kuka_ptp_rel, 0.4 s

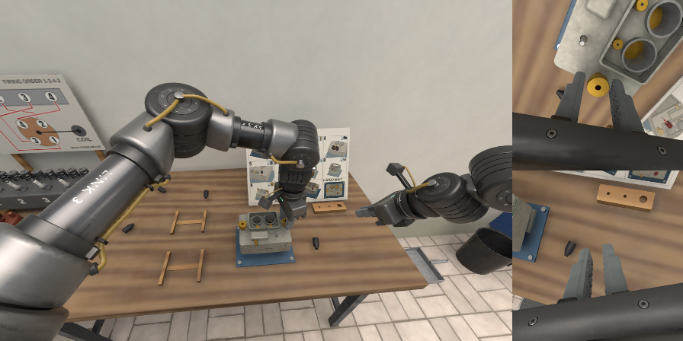R joints 110 56 -114 128 -48 -15 -59, 520 -250 1036, 46 34 -82, 59 -81 0, 14. L joints 103 -8 -109 81 -71 15 116, 507 -38 977, 0 0 -100, 90 44 0, 30. Torso joints 767. Base. Camera 135 10 1474, 77 9 -63, 12 -99 0

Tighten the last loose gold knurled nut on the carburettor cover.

R: PTP_REL {A1 -0.02, A2 0.03, A3 -0.01, A4 -0.01, A5 0.03, A6 0.00, A7 -0.05}
L: PTP_REL {A1 -0.13, A2 -0.05, A3 0.21, A4 -0.32, A5 -0.32, A6 -0.07, A7 1.06}
L: GRIP(0.0)
